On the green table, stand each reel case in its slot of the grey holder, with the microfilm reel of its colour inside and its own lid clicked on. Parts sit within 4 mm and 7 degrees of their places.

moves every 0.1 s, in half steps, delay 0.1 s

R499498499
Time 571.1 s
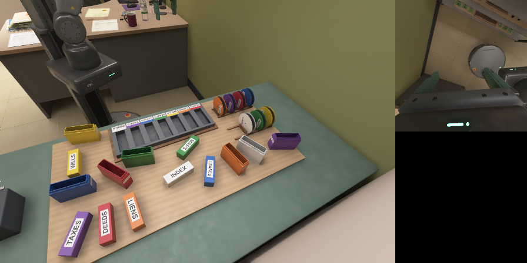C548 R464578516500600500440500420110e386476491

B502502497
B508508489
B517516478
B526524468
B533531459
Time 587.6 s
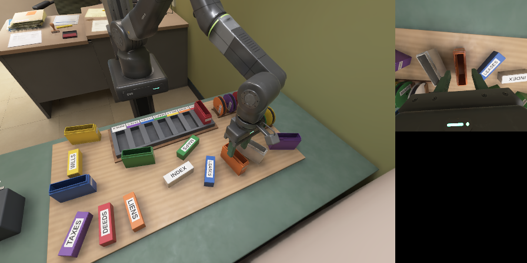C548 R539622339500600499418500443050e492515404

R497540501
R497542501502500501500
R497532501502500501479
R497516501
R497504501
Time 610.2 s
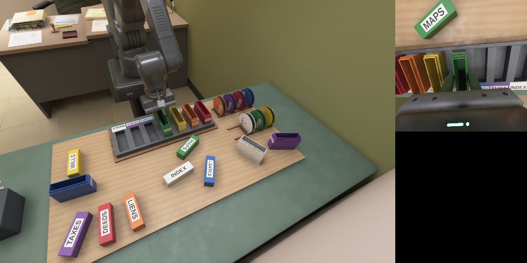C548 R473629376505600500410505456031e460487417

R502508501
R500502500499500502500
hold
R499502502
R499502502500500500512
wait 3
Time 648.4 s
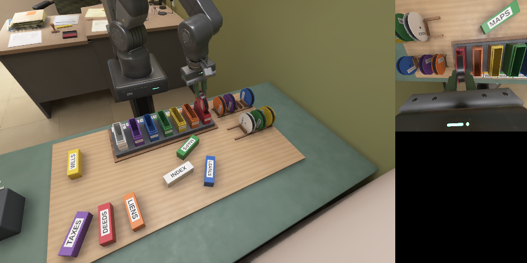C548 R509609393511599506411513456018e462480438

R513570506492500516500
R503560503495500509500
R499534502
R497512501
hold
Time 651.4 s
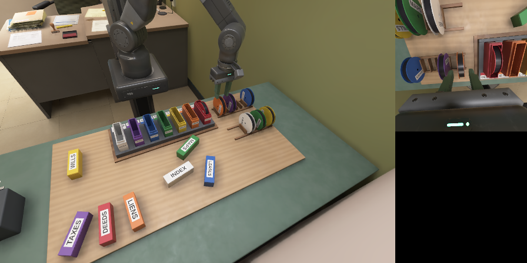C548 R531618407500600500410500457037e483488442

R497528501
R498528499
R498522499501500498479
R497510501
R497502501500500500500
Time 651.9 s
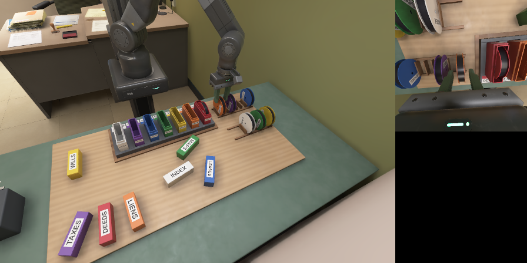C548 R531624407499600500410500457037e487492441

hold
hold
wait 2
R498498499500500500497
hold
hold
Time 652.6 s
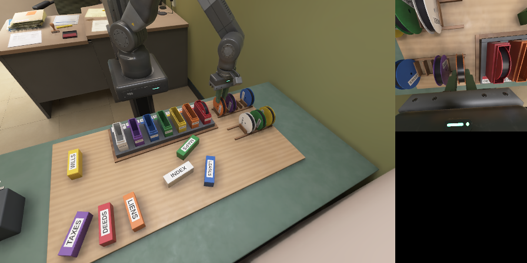C548 R531625407499600500410499457018e488492441

R497496501
R497476501
R497450501
R494424498501500498500
R487408495501500496500
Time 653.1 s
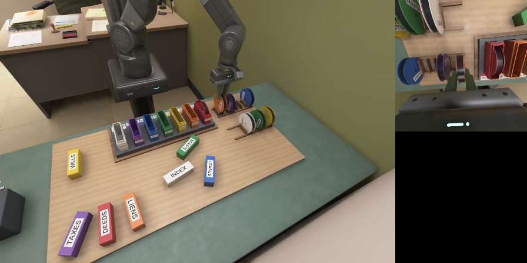C548 R531618407499600500410499457018e484489442

R471406486502500494500
R453416476503500492500
R436440463505500491500
R422462456505500491500
R415484452505500491500
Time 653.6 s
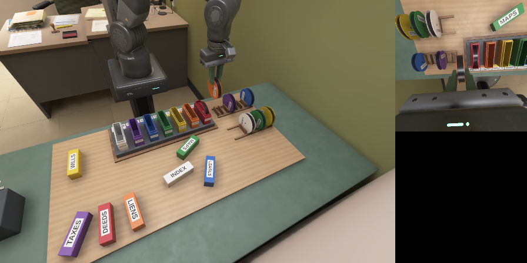C548 R520597401506600504410507457018e464479445

R412498453505500491500
R420510456503500491500
R429518461503500492500
R448524472502500494500
R470530483502500494500
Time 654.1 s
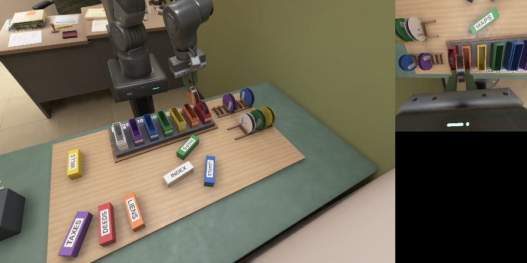C548 R498599389515599508411517457018e453477441

R486526493
R494516500
R499506502
hold
hold
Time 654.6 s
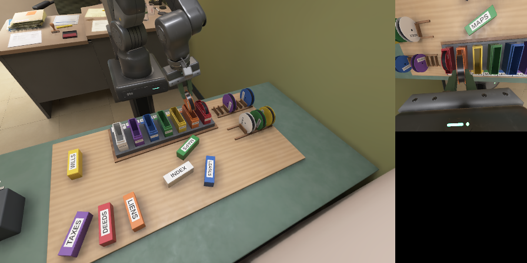C548 R496604387517598508412519457018e454478437

hold
R499502502
R499510502
R500514500501498498500
R496510499
R497510501498500506500
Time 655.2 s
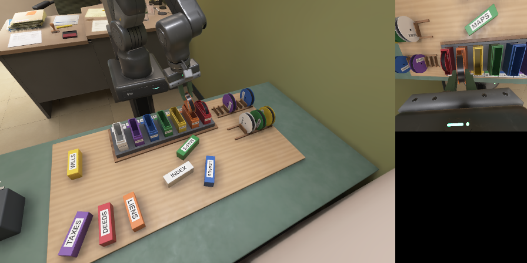C548 R496606387517598509412519457018e455479436

R508522507492500518500
R518540510487500525500
R514562509488500521500
R507568504494500513500
R502548501
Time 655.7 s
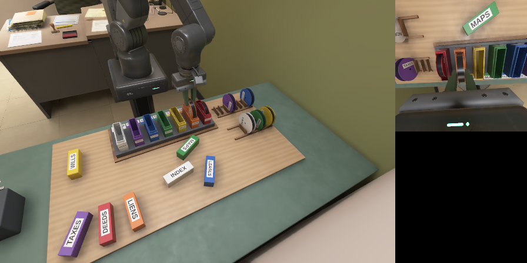C548 R498616388502600501410502456018e466483433

R499522502
R497506501
hold
R497502501500500500500
hold
hold
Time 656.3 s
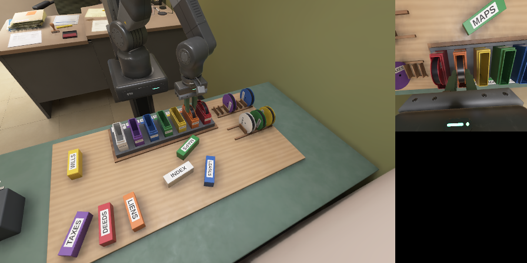C548 R499623388500600500410500456018e471486430

R497502501500500500512
hold
hold
hold
hold
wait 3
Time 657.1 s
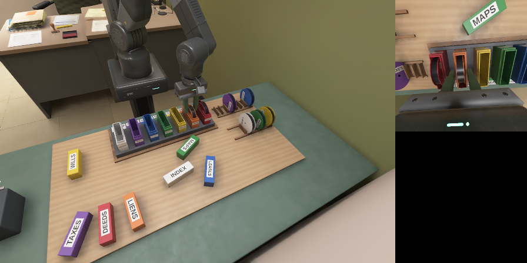C548 R499623388500600500410500456030e472486430

R497488501
R497464501
R510448501500500500507
R537454502
R568468504
R591482506500502500500
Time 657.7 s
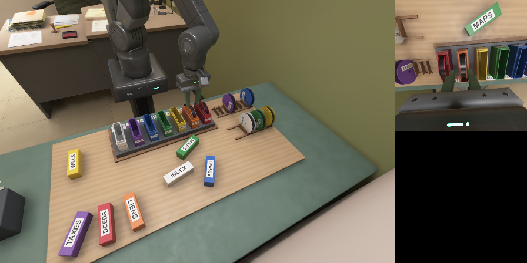C548 R502614389500600500410500456030e468483434

R603490508
R606494507
R606498507
R606500507
R606500507
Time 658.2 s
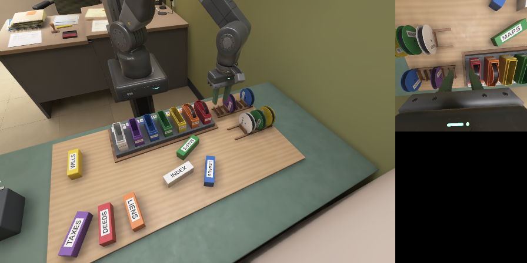C548 R530611390499600500410499457037e481489435

R606498507
R606498507499502497500
R606500507
R601504507
R595508507
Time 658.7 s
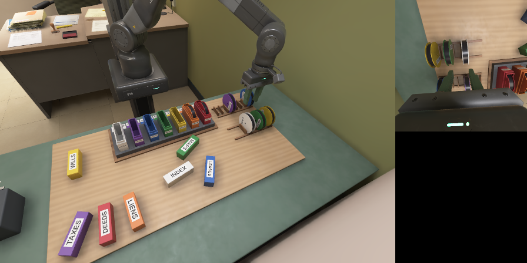C548 R561612392500600500410499457037e497501435

R581512504
R559518506500502500500
R535520503
R515516501
R502510501
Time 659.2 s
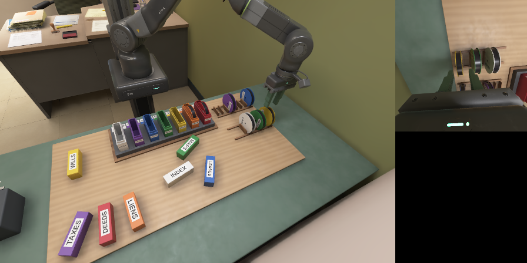C548 R580616393499600500409499458037e510514435

R497504501
hold
hold
hold
R497508501501498498500
R497522501501496498500
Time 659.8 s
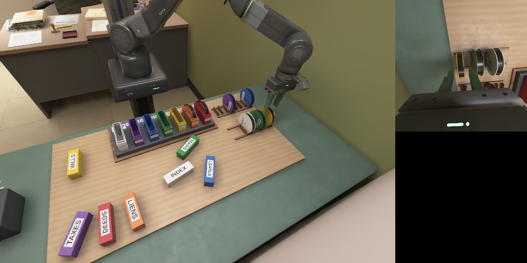C548 R581618393499600500409499458037e511515435

R497530501
R497526501500500500479
R497516501
hold
R497500501
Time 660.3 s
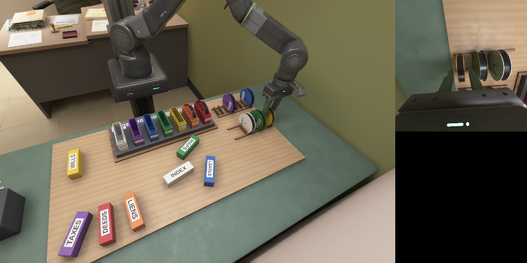C548 R581625393500600500410500457037e513518434

hold
hold
hold
R497498501501500498497
hold
hold
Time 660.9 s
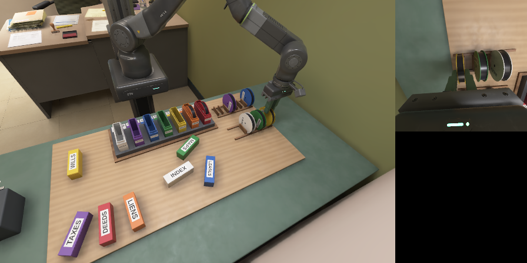C548 R581625393500600500410500457018e512518434

R497496501
R497476501
R497448501
R494420500
R490404499
R472404497501500498500
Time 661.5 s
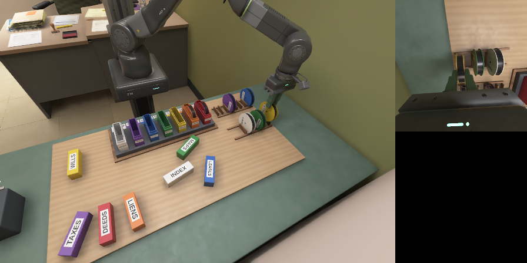C548 R580615393500600500410501457018e509513435

R449414495501498496500
R425432491502500494500
R411454488502500494500
R403474488501500496500
R398488488503500497500
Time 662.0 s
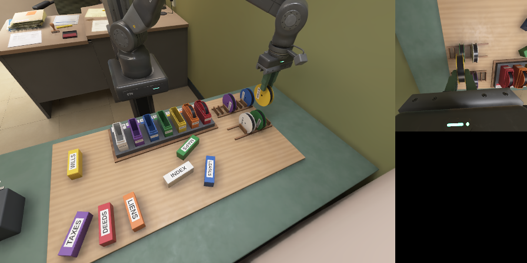C548 R565595391504600502410505457018e492497436

R396496490503500497500
R396500488501500496500
R396500488502500494500
R396500488
R396500490501500496500
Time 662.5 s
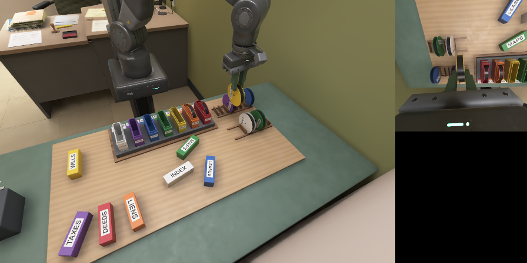C548 R537594388509600504410510457018e474485437

R396500490503500497500
R396500488503500497500
R398502488501500496500
R398504488501500496500
R398506488504500495500
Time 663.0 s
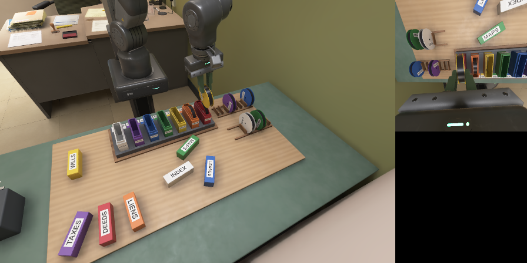C548 R509595384513599506411514457018e458479438

R405512488
R415518490501500496500
R439526494
R461528497501500498500
R481524500
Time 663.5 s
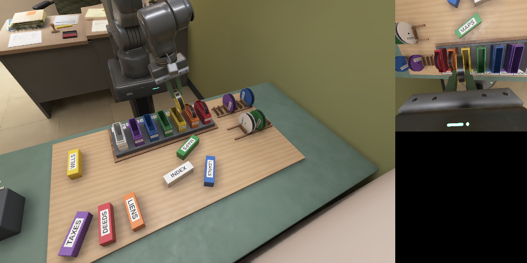C548 R486600381517598508412519457018e449477437

R494516500
R499508502
hold
hold
hold
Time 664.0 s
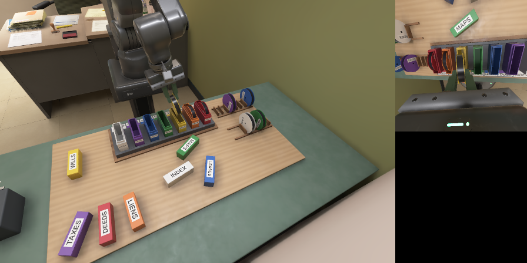C548 R483604381517598508412519457018e450478435

R500506500
R500514500
R498512499
R496506499
R503514503496500511500
R514530509490500524500
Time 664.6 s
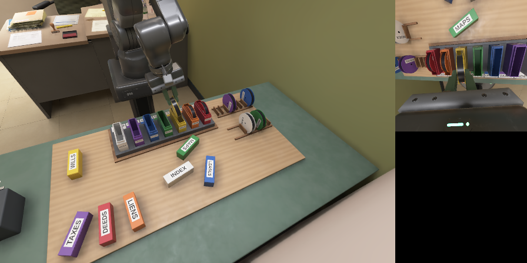C548 R483606381517598508412519457018e451479433

R518552510487500525500
R513570506490500518500
R505560504495500509500
R501534503
R497512501
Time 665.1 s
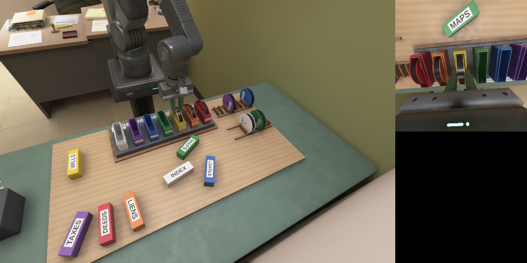C548 R486621382500600500410500456018e464484427

R497502501
hold
hold
R497500501500500500512
hold
hold
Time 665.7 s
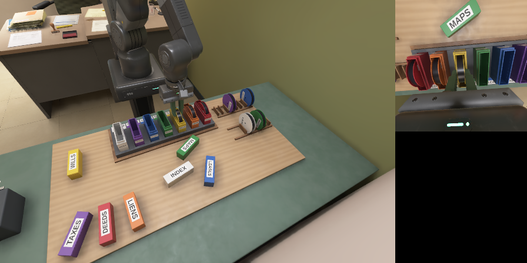C548 R486622382500600500410500456018e465485426

hold
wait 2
R499490502
R502466501
R512450502500500500507
R541454504
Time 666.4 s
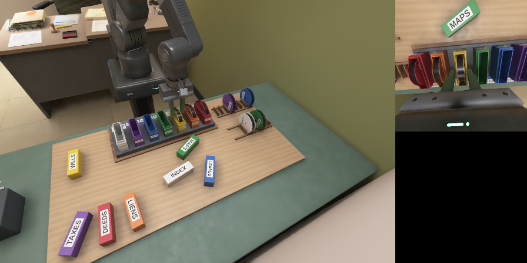C548 R487619382500600500410500456030e464484428

R573468504
R595482507
R603492508
R607496507
R607498507
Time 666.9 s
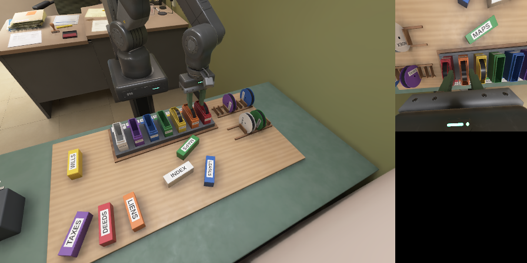C548 R507612383499600500410499456037e469484432

R606498507
R606498507
R606498507
R606500507
R606502507
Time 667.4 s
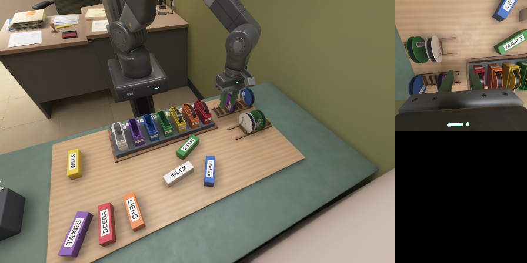C548 R537611385499600500410499456037e485493432

R604504506
R597506506
R583512505
R559518506
R537520504
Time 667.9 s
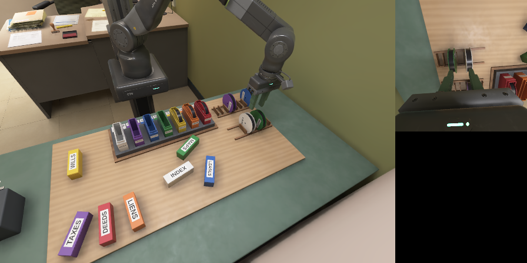C548 R565614387499600500410499456037e501505432

R516516501
R502512501
hold
hold
hold
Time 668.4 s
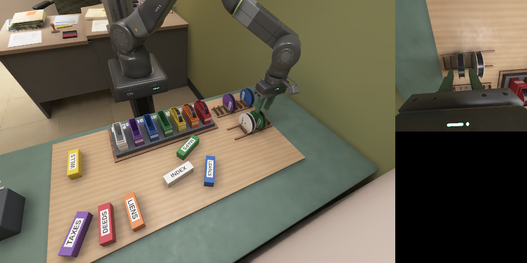C548 R570618387500600500410500456037e505510431

R497504501
R496516501
R496526501
R496528501
R497522501500500500479
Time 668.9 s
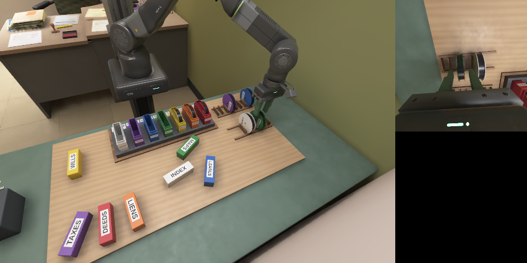C548 R570622387500600500410500456037e506511431

R497510501
R497502501
hold
hold
hold
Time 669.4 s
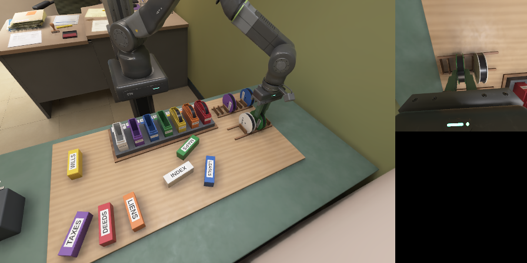C548 R569625387500600500410500456018e507513430

hold
R497488501501500498497
R497462501
R496434501
R492410499
R482402498
R460406495501500496500
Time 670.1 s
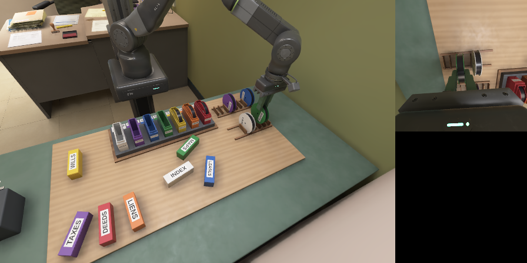C548 R569612387500600501410500456018e502507432

R435422492
R415444490501500496500
R404466490502500494500
R398484488502500494500
R396494488503500497500
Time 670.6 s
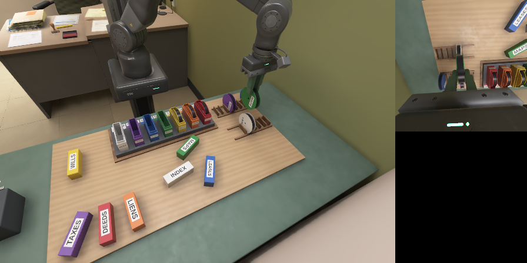C548 R551594384504600502410505456018e484491434

R396498488503500497500
R396500490501500496500
R396500490501500496500
R396500490501500496500
R396500488503500497500
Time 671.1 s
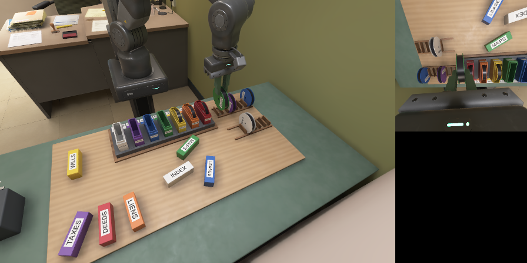C548 R523594381509600504410509457018e467483435

R394502487503500497500
R396502488501500496500
R396502490502500494500
R396504490
R400510489501500496500
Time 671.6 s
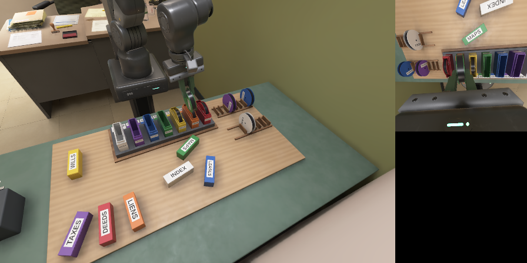C548 R494595377513599506411515457018e452478437

R411516488501500496500
R425522491503500497500
R449526495
R472526497501500498500
R489522501
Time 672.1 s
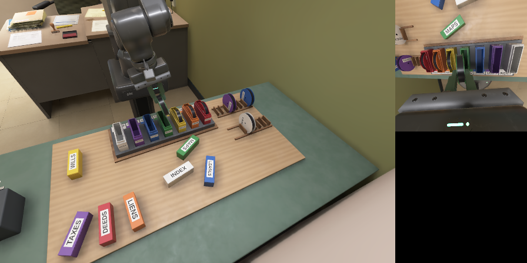C548 R472601375517598508412519457018e445477434

R497512501
hold
hold
R499500502
R499506502499500502500
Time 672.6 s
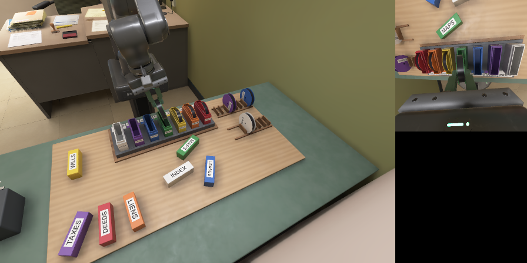C548 R471604374518598508412519457018e446478431

R499512502
R497512501
R496506501
R503514503494500511500
R514530509488500523500
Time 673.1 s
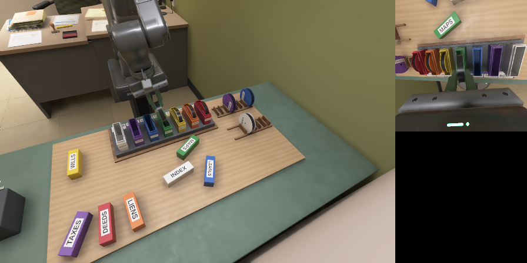C548 R470607374516598508411517457018e447479429

R518554510487500525500
R513570506492500518500
R505560504497500509500
R499534502
R499512502
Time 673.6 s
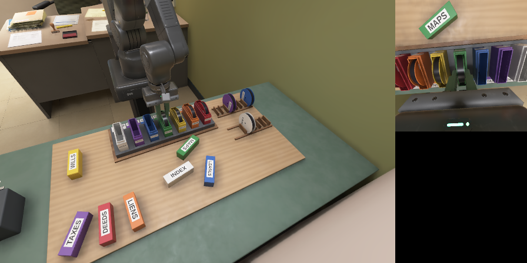C548 R474622376499600500410499456018e459484423

hold
hold
R499502502498500499512
hold
hold
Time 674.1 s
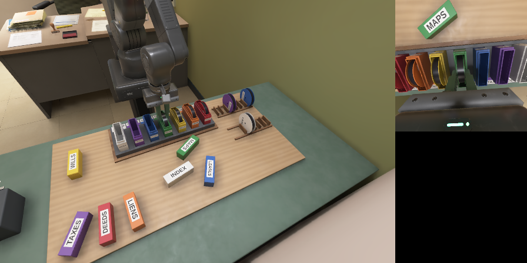C548 R474622376499600499410499456018e460485422

hold
hold
hold
hold
hold
R497488501
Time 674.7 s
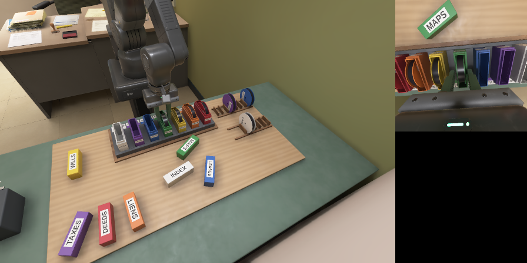C548 R474623376499600499410499456030e460485422

R499464502
R508450507500500500507
R533454520
R559466531
R579480542
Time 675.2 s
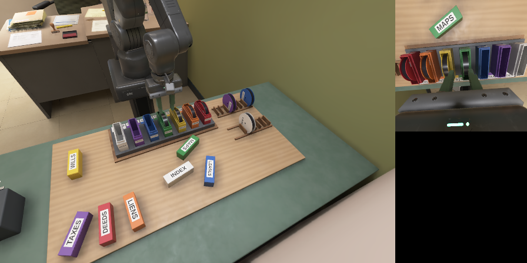C548 R479613379499600499410499456037e457481429

R589490549
R594496551503500499500
R594498551
R593500551
R593500551
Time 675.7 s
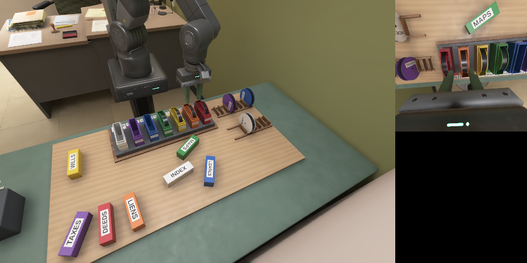C548 R504611392499600500410499456037e465481437

R593500551
R593500551
R593500551501500498500
R593498549
R593498549
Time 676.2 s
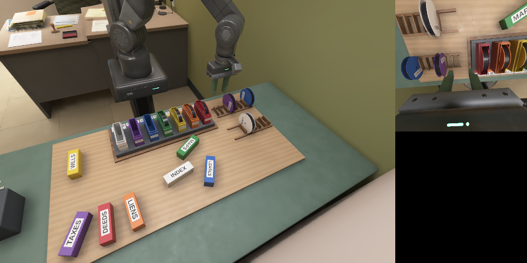C548 R530611406499600500410499456037e477485443

R593500551
R591502550
R587504549
R582508545
R571512539
